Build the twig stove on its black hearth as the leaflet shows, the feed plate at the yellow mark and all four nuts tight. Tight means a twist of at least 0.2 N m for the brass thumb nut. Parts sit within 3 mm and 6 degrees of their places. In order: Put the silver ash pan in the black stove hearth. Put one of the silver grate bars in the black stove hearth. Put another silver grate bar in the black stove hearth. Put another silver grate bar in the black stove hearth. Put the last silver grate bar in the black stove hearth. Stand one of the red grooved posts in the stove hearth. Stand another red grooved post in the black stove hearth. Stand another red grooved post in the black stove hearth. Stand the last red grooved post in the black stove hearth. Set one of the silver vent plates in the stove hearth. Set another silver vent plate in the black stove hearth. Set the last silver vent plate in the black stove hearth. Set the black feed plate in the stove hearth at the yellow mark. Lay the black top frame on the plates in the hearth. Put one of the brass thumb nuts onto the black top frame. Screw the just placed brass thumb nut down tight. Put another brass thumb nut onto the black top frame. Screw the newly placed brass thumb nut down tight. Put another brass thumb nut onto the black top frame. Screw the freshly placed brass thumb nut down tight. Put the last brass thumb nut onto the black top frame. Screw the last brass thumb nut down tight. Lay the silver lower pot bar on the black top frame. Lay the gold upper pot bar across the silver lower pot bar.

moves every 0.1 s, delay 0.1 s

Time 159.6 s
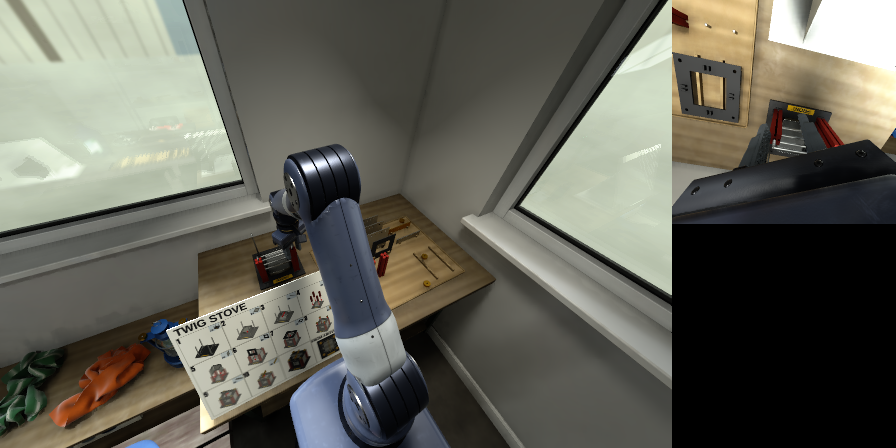C544 R467661377500600500448500415042e497546319

R544504500500482500500
R545504500500482500500
R544503500500481499500
R544504499500481499500
R544504500500481500500
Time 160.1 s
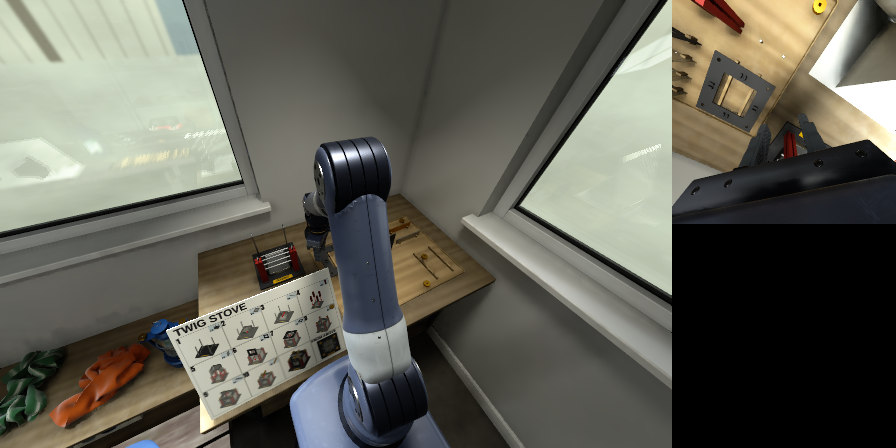C544 R491663377500600500481500402042e508544319

R543504500500482500500
R544504500500481499500
R543504500500481499500
R543504500500482500500
R543504500500482500500
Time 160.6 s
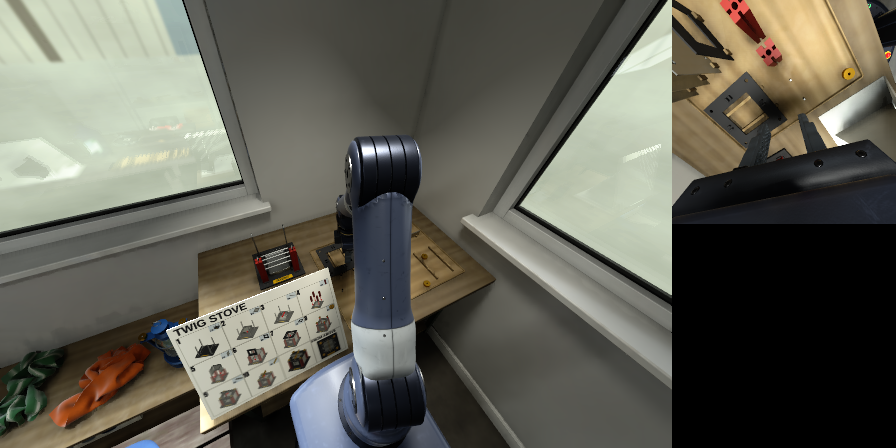C544 R515665377500600499516499401042e519543321

R543503500501481499500
R540503500501482499500
R530503500500487500500
R519502500500492500500
R509500499500496499500
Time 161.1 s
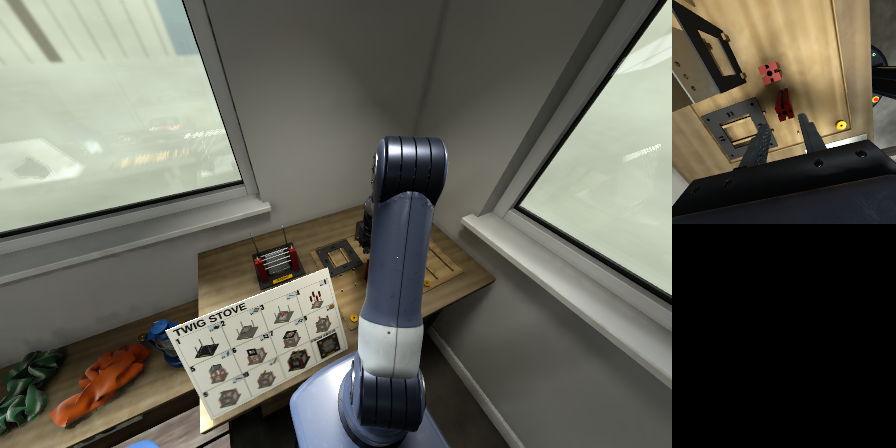C544 R532667377499600500542500409042e527544322

R503500499
hold
hold
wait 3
R499500499
hold
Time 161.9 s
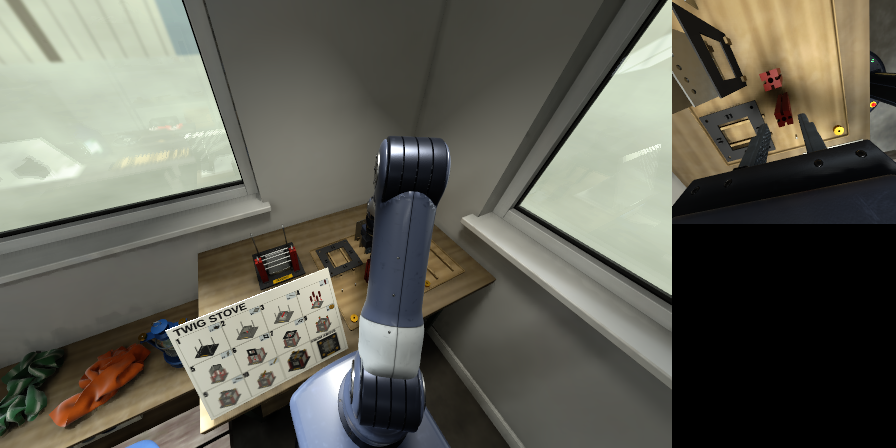C544 R533667377500600500543500410042e527544322

hold
R500499500
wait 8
R501507499500499500500
R501514499
R501519499500499500500
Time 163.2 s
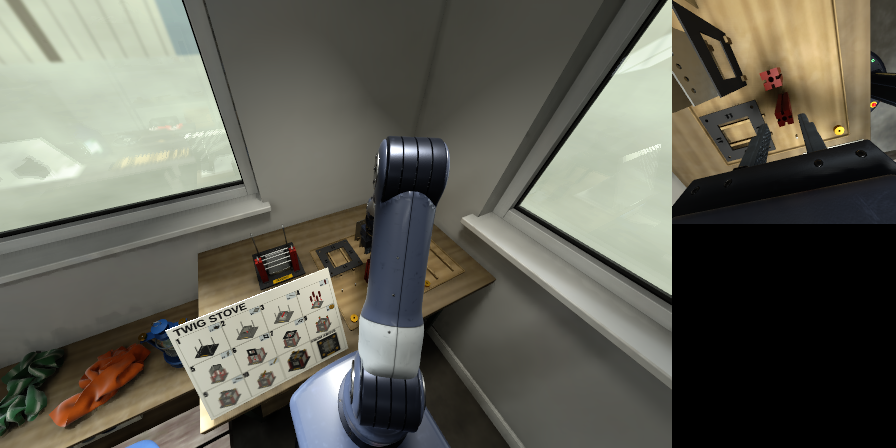C544 R533670377500600500544499410042e528546324

R501520500
R500519500
R500516500
R500508499
hold
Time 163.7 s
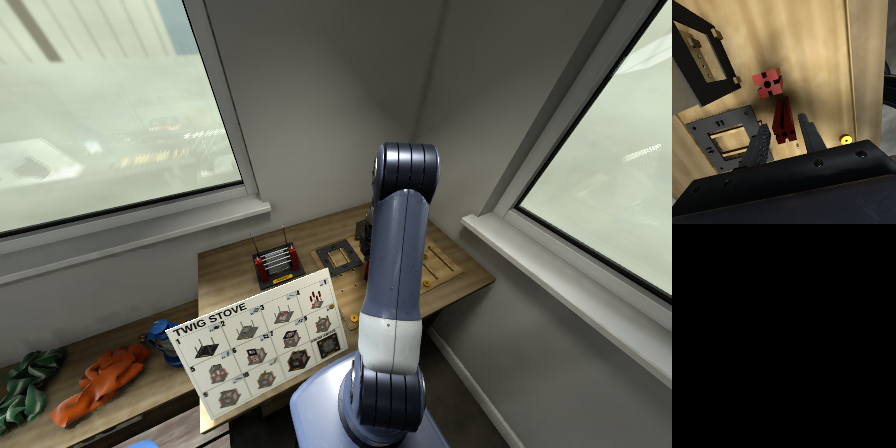C544 R533679377500600499544499410042e528550330

hold
R500500499500500500460
R500500499500500500460
R500499500500500500462
R500499500
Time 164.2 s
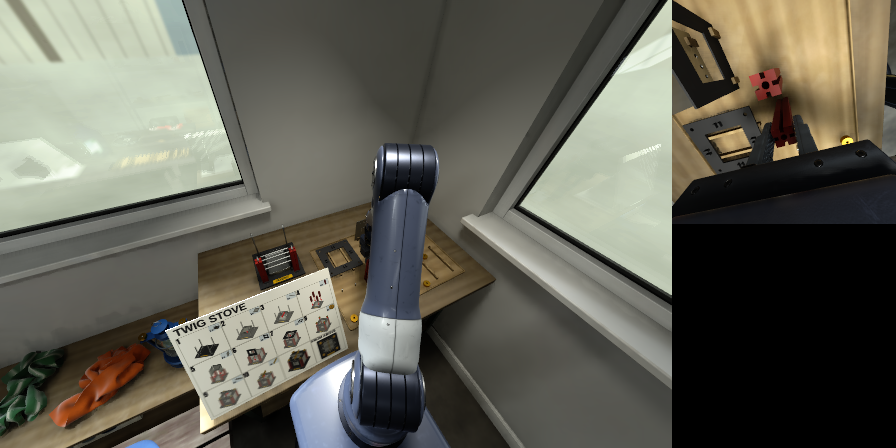C544 R533679377500600500544499410024e528550330

hold
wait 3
R500491499
R499482499
R495476502
R488474505
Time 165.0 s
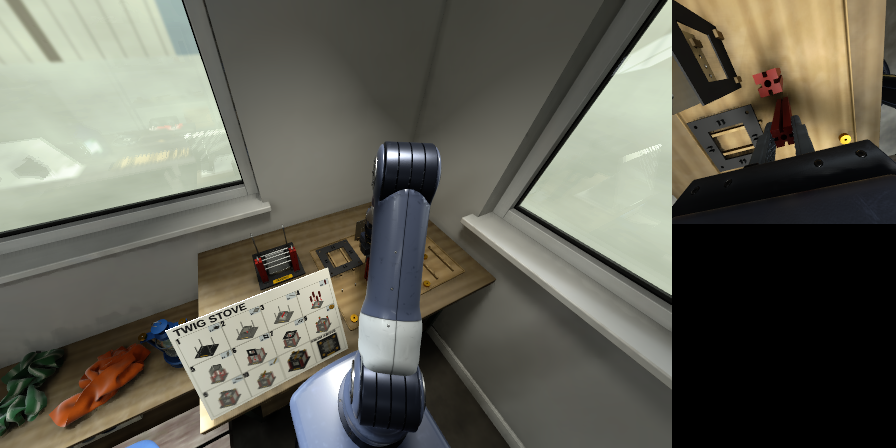C544 R533675377500600500544499410024e527547326

R475475511
R465480516
R458482519
R454481521500501501500
R455482520
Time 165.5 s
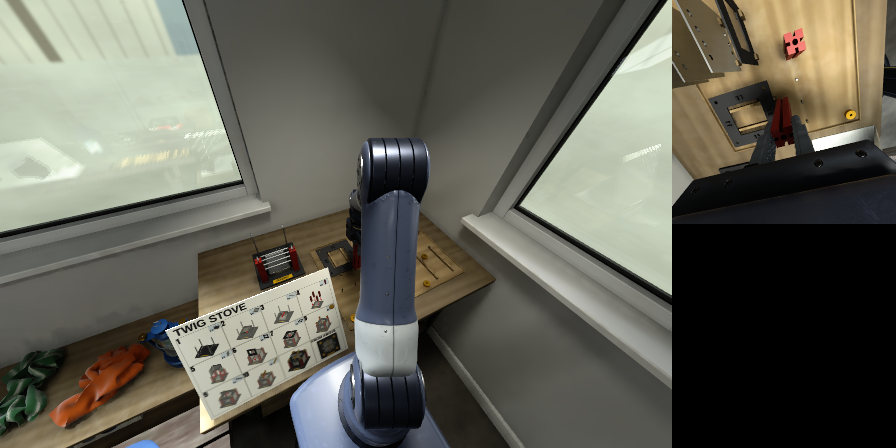C544 R516663386501600499544499410024e518546324

R455481521
R455481520
R454480521
R456481520
R455480521
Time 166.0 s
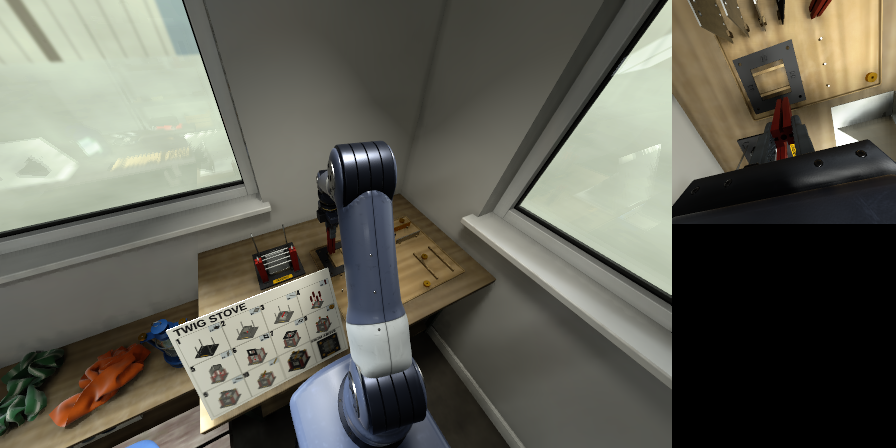C544 R493654396500600499543499410024e509549327

R455481521500501500500
R455481520
R454481520
R456481520
R456481521
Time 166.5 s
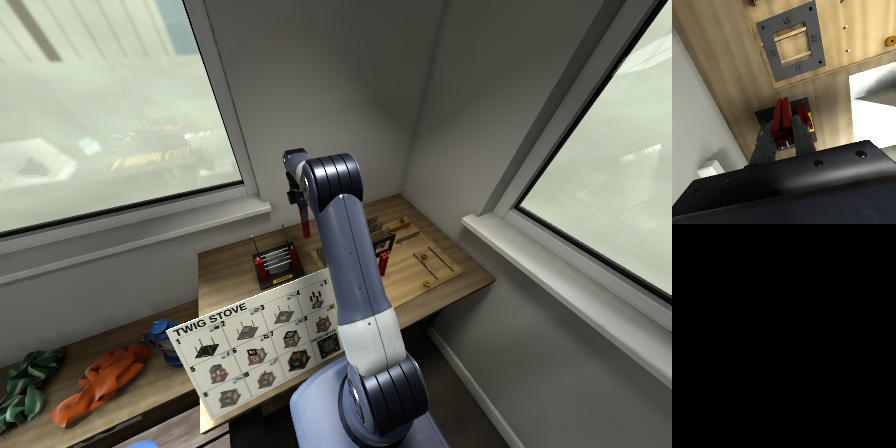C544 R465643409501600499543499410024e495561335

R456481521501501501500
R462485518
R470491514
R483502509
R493510504
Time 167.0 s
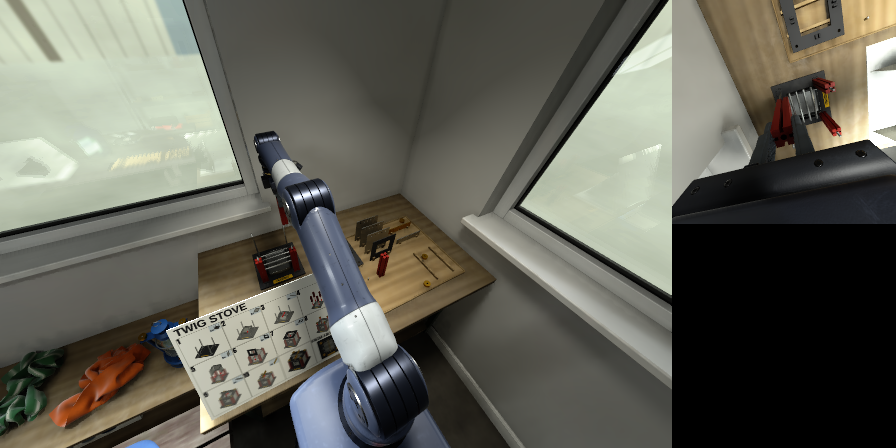C544 R446636418500600499542499409024e485578343

R499507501
hold
hold
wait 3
R502498499
hold
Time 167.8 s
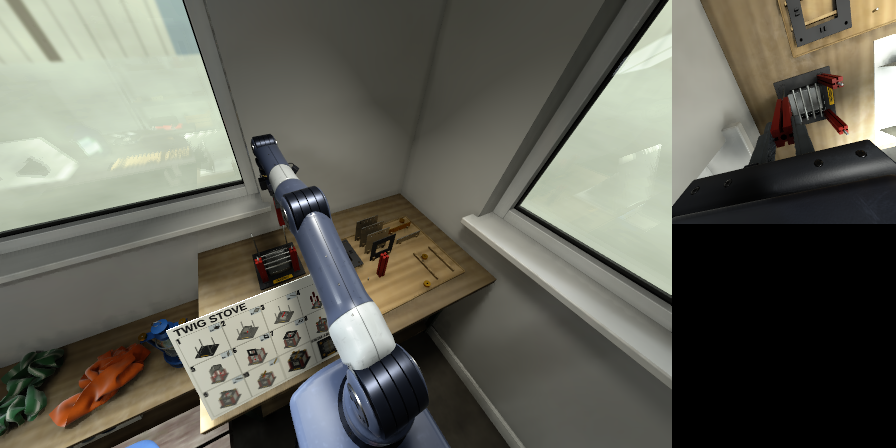C544 R444639419500600500542500409024e484582345

hold
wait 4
R502502500
R502505500
R502506500
R501504499
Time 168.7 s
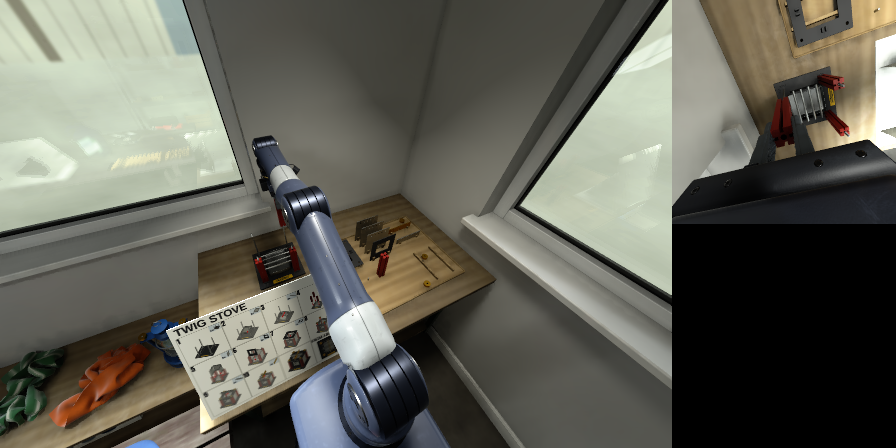C544 R444641420500600500542500409024e484582345

R501502499
hold
R501499499
hold
R501500499
R501505499
R501513499
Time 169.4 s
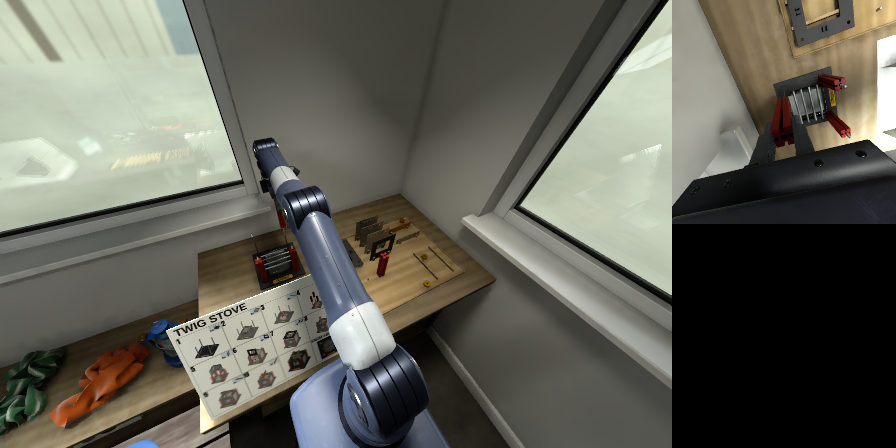C544 R444643420500600500542500409024e484582345

R501524499
R501533499
R501537499
R501538499
R501537500
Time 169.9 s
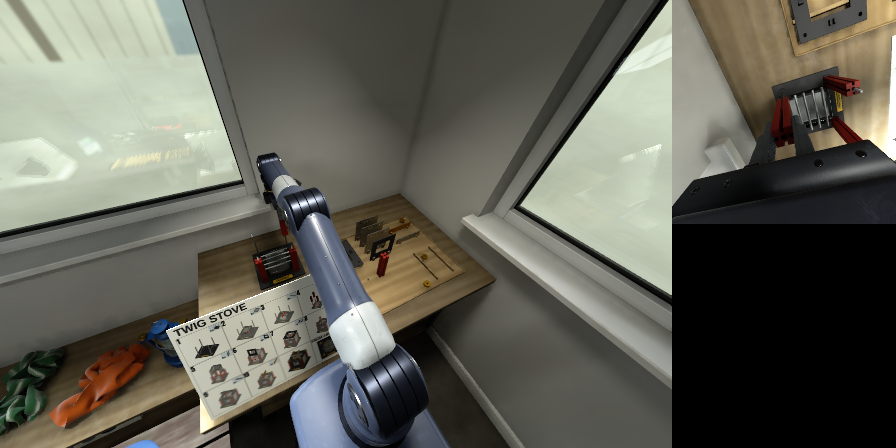C544 R444659420500600499542499409024e483585346

R501537499
R501532499
R501526499
R501517500
R501509500
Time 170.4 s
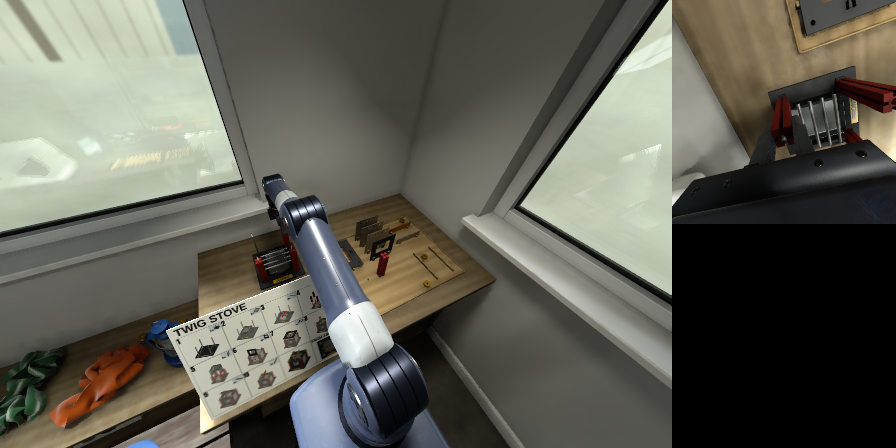C544 R444677419500600499542499409024e482592348

R501503499
hold
hold
R501501500500500500512
hold
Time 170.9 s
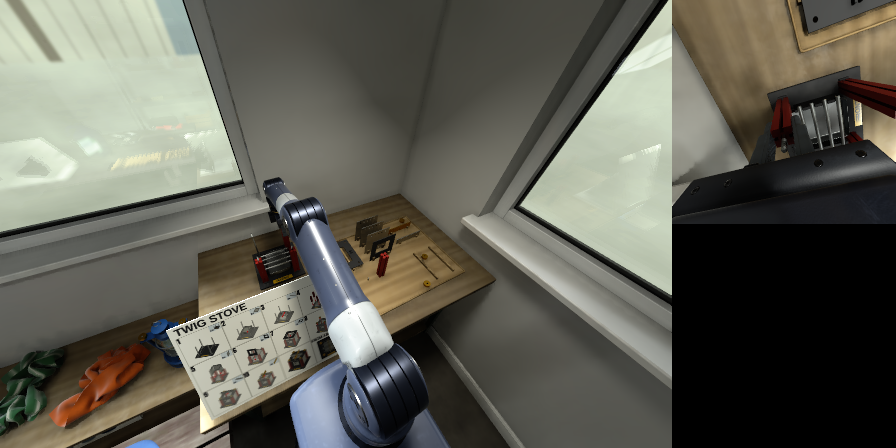C544 R444679420500600500542500409025e482593348

hold
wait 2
R501499499
hold
hold
R501491499
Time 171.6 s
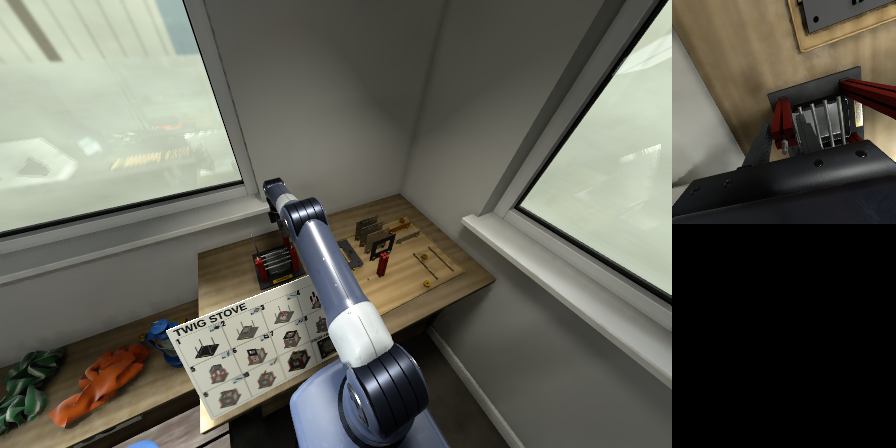C544 R444679420500600500542500409036e482593348

R501480499
R502465498
R507456497
R520460493500500499500
R534471488500500499506
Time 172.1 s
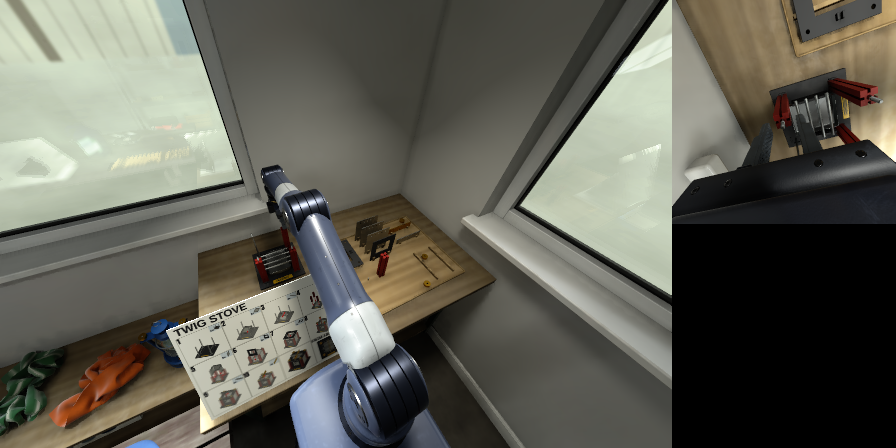C544 R448662418501600500542500409036e485581345

R545486483500500499500
R551498482501500499500
R552504482501499498500
R551504482
R551505482500500498500
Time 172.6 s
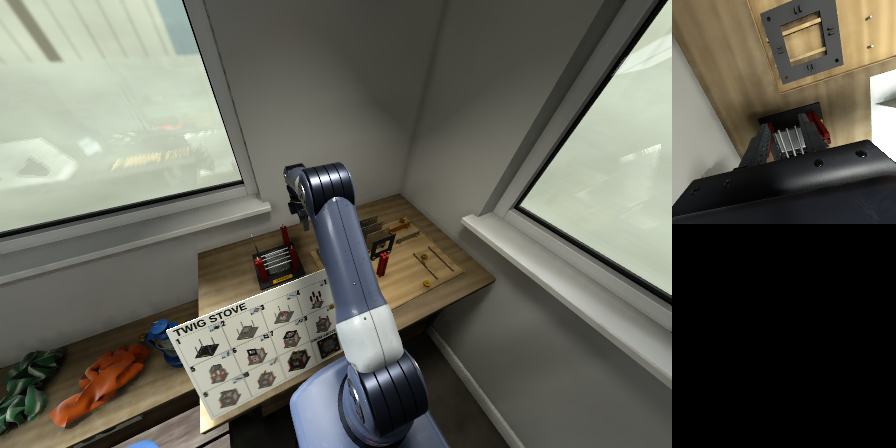C544 R474660409503600501543500410042e499562337

R552505482
R552505481500500498500
R551504482
R552504482501500498500
R553504481
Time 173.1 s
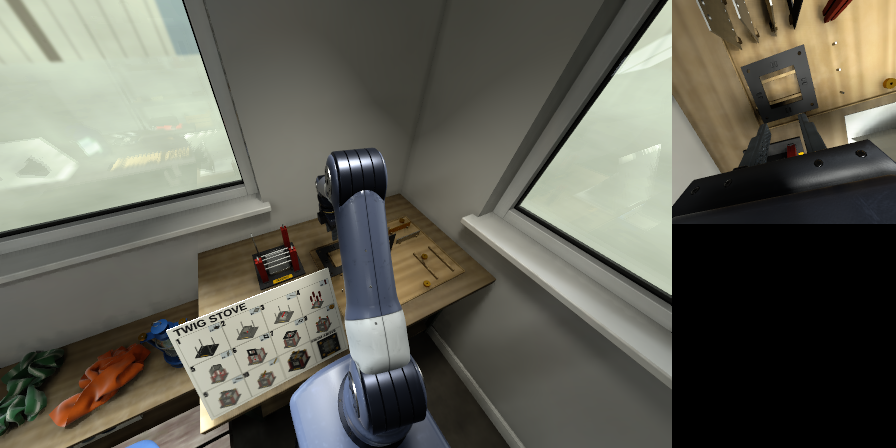C544 R503663400505600502542500409042e512552331

R551504481501499499500
R551505482501499498500
R551505482
R550505482500500498500
R551504482
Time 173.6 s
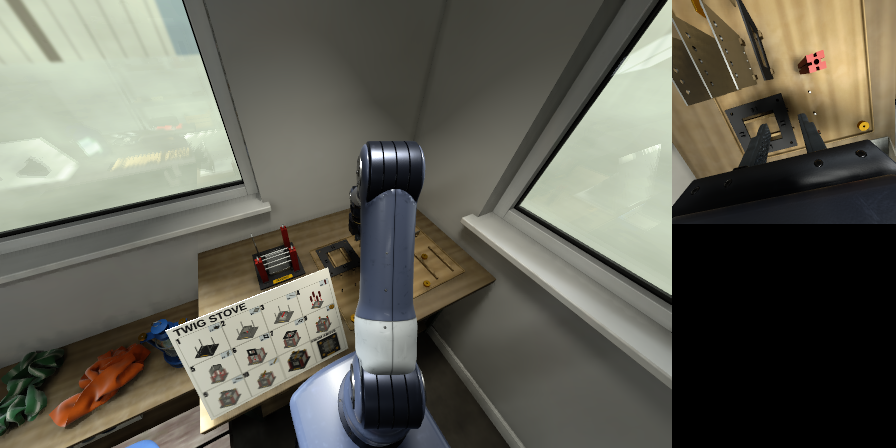C544 R531666390507600503543500410042e524547326

R547504483500500498500
R535503487
R523502492
R511500496
hold
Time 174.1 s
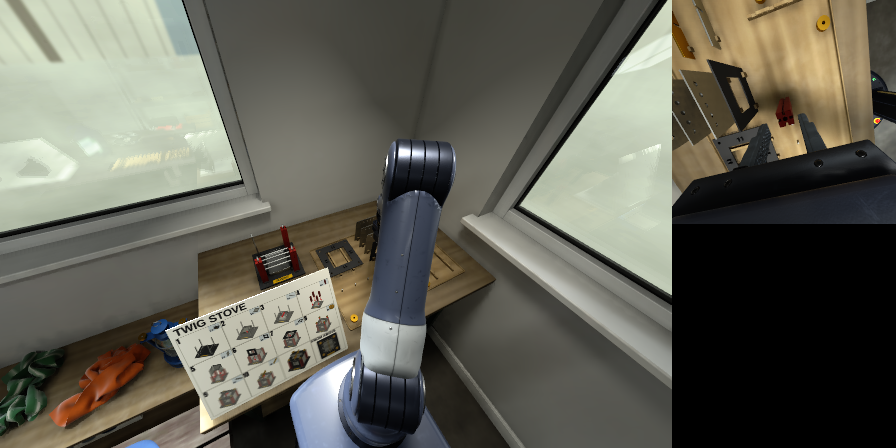C544 R547667384509600503543499410042e532546324

hold
hold
R500500500501500500500
hold
hold
hold
